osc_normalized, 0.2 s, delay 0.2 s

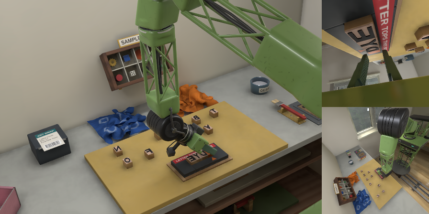R 703 2 57, -3 -69 -72, 100 -4 0, 37. Base. Camera -193 701 934, 74 -43 -52, -54 -84 -7

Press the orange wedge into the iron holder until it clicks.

[0.002, 0.006, -0.014, 0.000, 0.000, 0.000, 0.28, 0.000, 0.000, 0.000]
